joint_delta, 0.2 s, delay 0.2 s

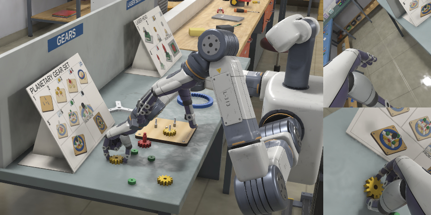R joints 90 6 -92 88 -127 84 -94, 580 87 15, 0 0 -100, 100 -2 0, 28, tips 15 17 124, 15 76 125, 6 44 74, -10 40 66, -22 39 60. L joints 154 87 -89 108 100 -116 23, 322 457 339, 0 0 -100, -100 0 0, 96, tips 15 12 123, 21 -106 124, 4 -106 125, -13 -107 122, -28 -104 102. Torso joints 574. Camera 42 1581 828, 24 -90 -37, -96 -27 5

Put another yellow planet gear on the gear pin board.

R503500502497503500496481t501513498i501487498m500500498r500500498l501500498
